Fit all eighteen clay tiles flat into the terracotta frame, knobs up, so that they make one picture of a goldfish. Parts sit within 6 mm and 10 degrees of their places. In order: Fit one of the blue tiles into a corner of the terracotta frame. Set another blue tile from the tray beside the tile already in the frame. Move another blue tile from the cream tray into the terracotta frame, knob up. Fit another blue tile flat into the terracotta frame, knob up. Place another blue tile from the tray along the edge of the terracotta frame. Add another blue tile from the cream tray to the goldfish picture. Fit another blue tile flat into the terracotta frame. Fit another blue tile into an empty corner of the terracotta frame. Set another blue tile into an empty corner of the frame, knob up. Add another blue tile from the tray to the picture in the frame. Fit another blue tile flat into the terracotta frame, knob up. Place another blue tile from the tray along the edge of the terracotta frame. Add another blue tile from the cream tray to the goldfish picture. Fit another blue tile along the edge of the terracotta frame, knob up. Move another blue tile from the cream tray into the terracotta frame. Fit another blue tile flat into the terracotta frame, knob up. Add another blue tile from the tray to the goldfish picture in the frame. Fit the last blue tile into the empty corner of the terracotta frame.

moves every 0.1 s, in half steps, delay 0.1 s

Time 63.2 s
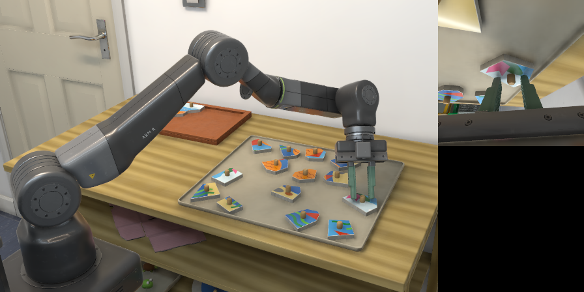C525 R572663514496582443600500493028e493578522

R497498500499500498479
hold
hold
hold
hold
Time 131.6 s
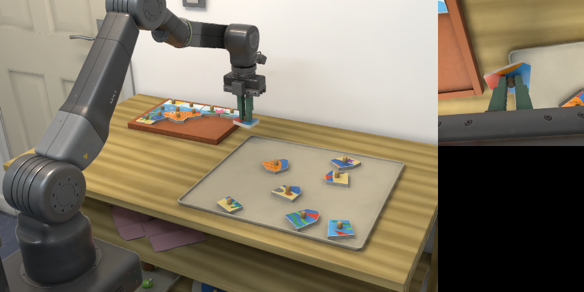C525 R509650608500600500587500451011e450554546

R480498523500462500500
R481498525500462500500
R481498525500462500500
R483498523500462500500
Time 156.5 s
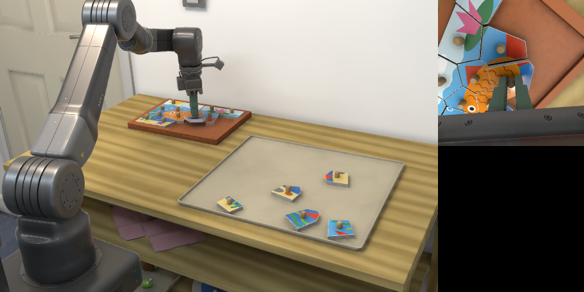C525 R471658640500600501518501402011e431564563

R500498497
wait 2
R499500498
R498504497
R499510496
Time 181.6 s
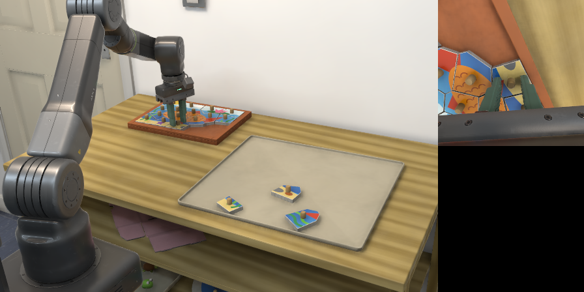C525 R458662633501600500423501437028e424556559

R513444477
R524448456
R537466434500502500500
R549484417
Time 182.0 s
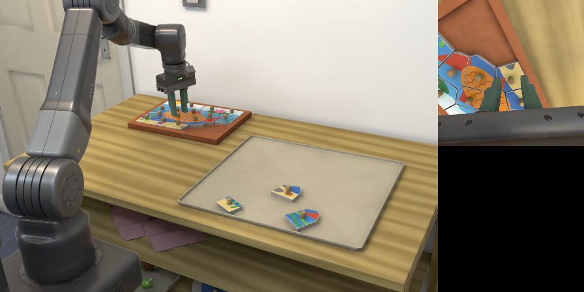C525 R461651628501600500423501437028e425550553

R556494406
R558498402
R557498400500502500500
R556498402
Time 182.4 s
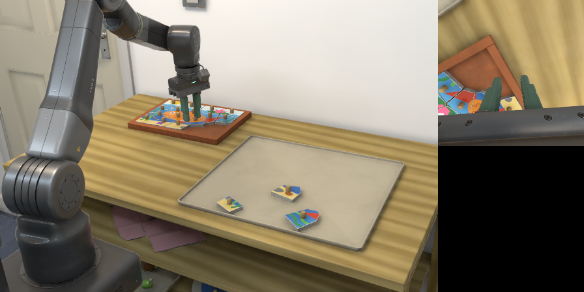C525 R472650609501600500422501437028e430542542

R556498402
R557500403
R557500403498502501500
R557500403
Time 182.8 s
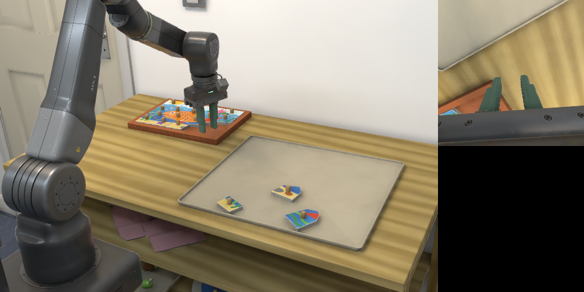C525 R484650588501600501422501438028e435536531

R557498403
R556498402
R556498402
R557500403499502498500
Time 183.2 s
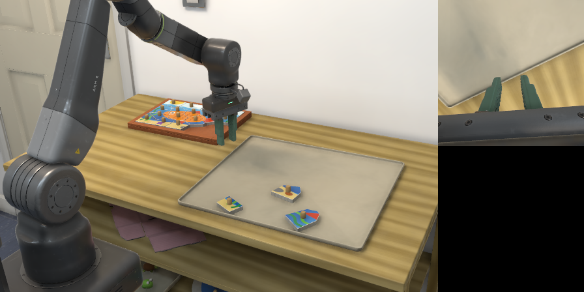C525 R497650567500600500421500439028e441533522

R556500402
R556498402500502500500
R554498403
R555500404
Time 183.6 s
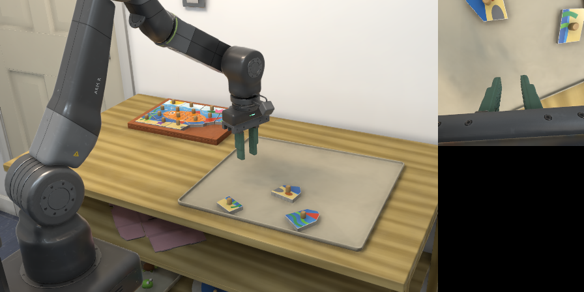C525 R509650546500600501420500440028e446532513

R557498403
R556498402499502498500
R554498403
R554502406
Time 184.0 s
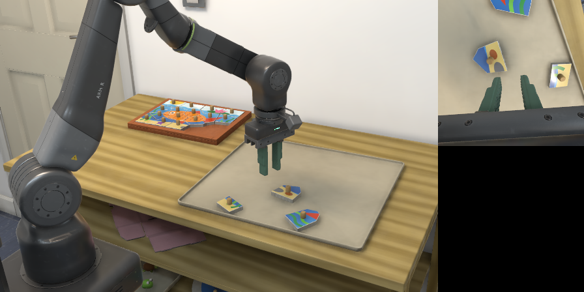C525 R522650525500600501420500440028e453532505

R551506413
R543518424
R533534442500502500500
R521540461
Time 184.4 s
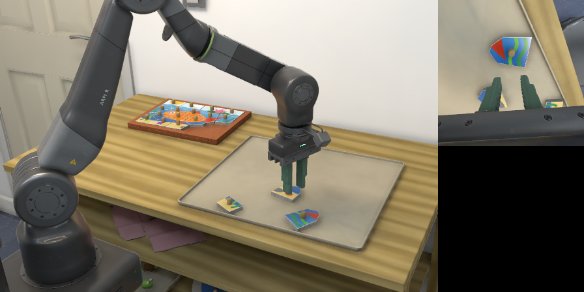C525 R533652507500600501420500440028e461535498

R510532480
R502518493
R499506498
hold
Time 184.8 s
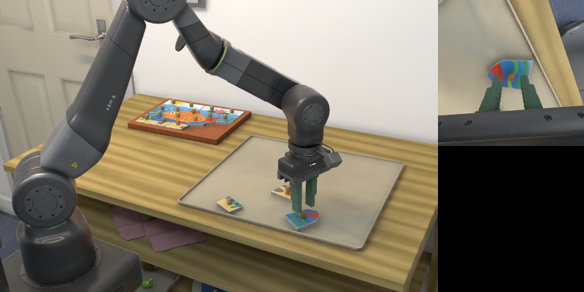C525 R536659501500600501419500441028e467538497

hold
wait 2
R496498501
hold
R497498502
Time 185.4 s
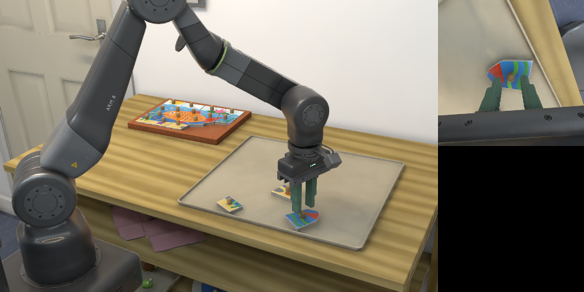C525 R536659501500600501419500441028e467538497

hold
hold
R499510498
R499522498
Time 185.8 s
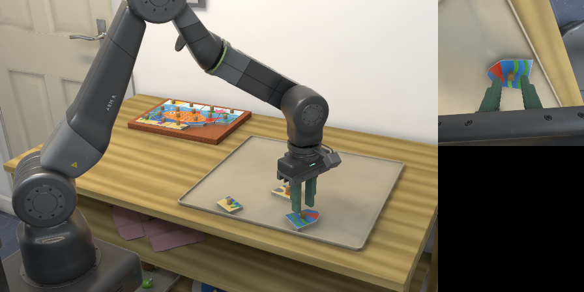C525 R536659501500600501419500441028e467538497

R500524500
R498516501
R497508500
hold
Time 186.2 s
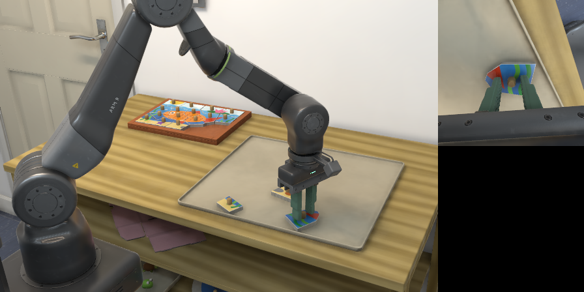C525 R536664501500600501419500441028e470540498

hold
R497498500500500500479
hold
hold
hold
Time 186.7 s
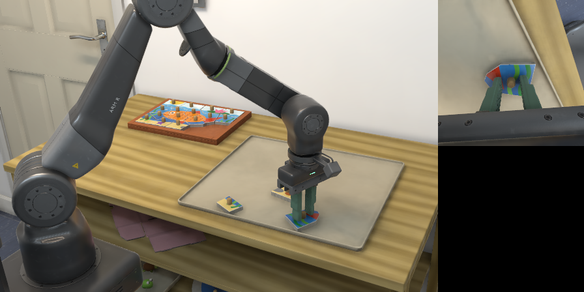C525 R536664501499600501419500441016e470541498

hold
hold
R497480500499500498496
R497460502499498498500
R493444510500490500500
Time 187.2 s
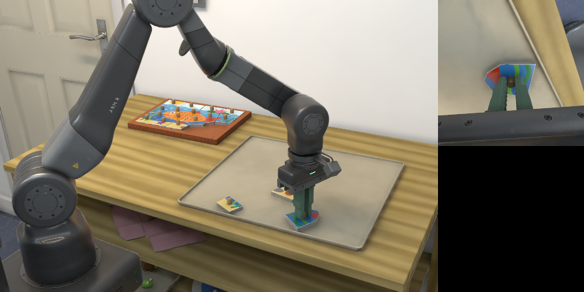C525 R536663501500600500419500441011e469540498

R488440524500482500500
R480452543500472500500
R474468561500464500500
R471484573501462502500
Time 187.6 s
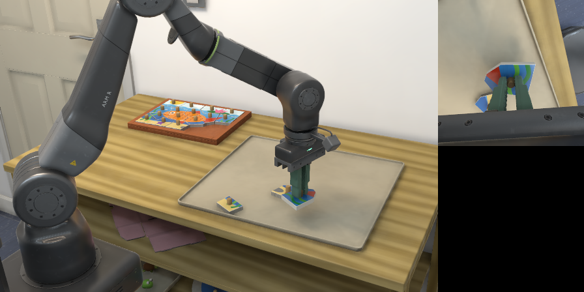C525 R534652507500600500428500431011e462535498

R467494578501462502500
R467500581500462500500
R465498580502462499500
R465498580502462499500
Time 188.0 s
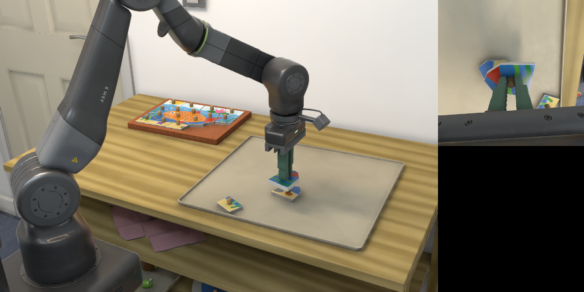C525 R528650523500600500450500413011e457534505

R467498578500462500500
R467498578500462500500
R467498578501462502500
R465498580501462502500
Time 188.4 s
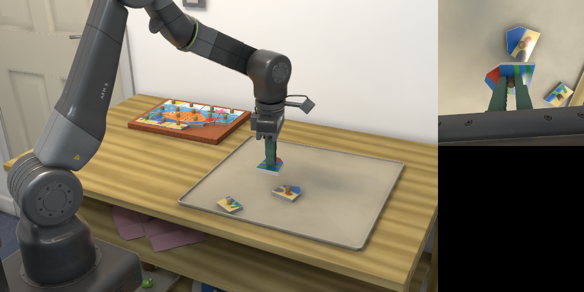C525 R521650541500600500477500403011e453535512

R465498580502462499500
R467496578502460499500
R467498578500462500500
R467498578501462502500
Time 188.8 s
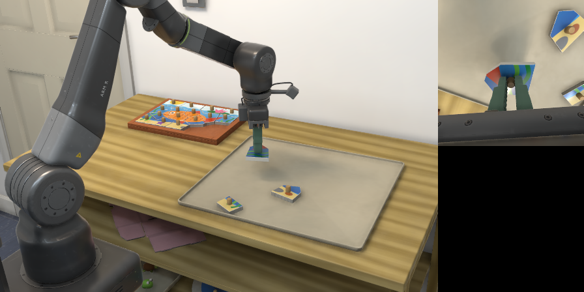C525 R514650558500600500506500400011e450536519

R467498578501462502500
R467498578502462499500
R467498578500462500500
R467498578500462500500
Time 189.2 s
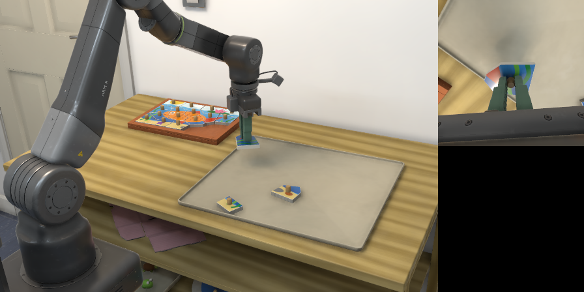C525 R507650575499600500534500406011e447539528

R468498580500462500500
R467498578502462499500
R467498578503462500500
R467498578501462502500
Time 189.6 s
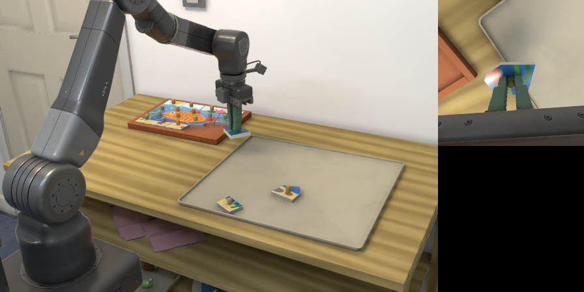C525 R500650593500600499560500420011e444543537

R468498580500462500500
R467498578500462500500
R467498578500462500500
R469502574502462499500
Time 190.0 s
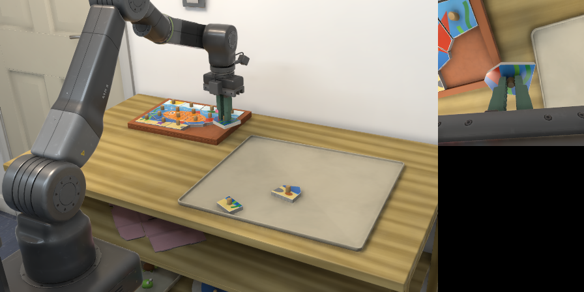C525 R493650610499600499580500440011e442549546

R473508566503462500500
R477522553501464502500
R485534539500468500500
R490534523500478500500
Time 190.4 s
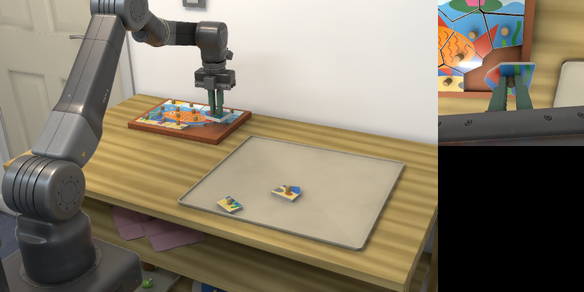C525 R488652625499600499594501465011e440557555

R495524509502490499500
R498512501502496499500
hold
hold
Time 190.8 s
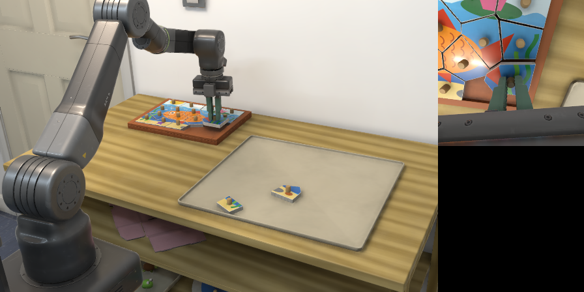C525 R486658628500600500597500475011e440561558

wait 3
R501498494
hold
R500496497
hold
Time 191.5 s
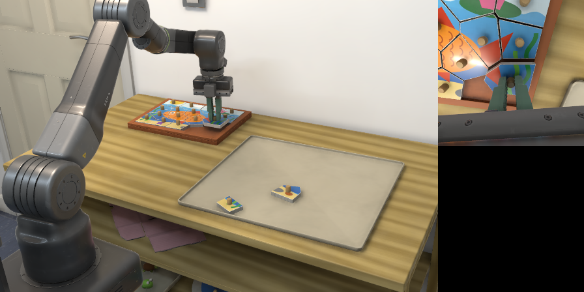C525 R487658628500600500597500475011e440561558

hold
R499502498
R499508496498502501500
R499512496
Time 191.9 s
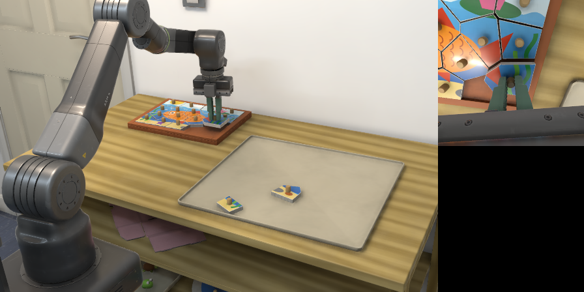C525 R487658628500600500597500475011e440561558

R500514497
R501514502
R504512505
R504506502
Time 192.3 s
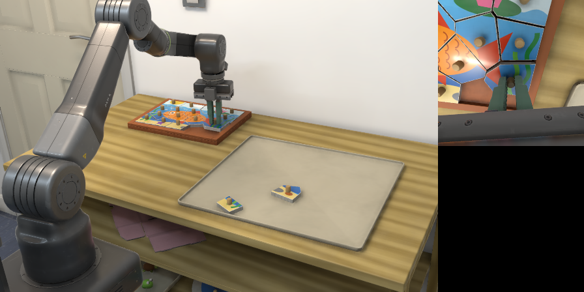C525 R487661628499600499597500474011e440562559

R502500499
hold
hold
R499498498500500500517
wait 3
